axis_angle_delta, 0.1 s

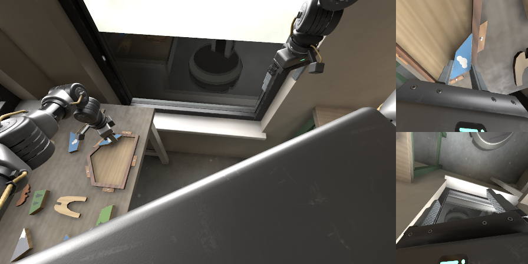R 390 -450 327, 0 0 -100, 0 100 0, 110. L 608 183 37, 0 0 -100, 96 27 0, 39. Base. Camera 109 -26 778, 43 -19 -88, -40 -92 0

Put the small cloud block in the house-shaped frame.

right position: 0.0 0.0 0.0
left position: 0.0 0.0 -0.4; gripper: 2.9
base: 0.0 0.0 0.0
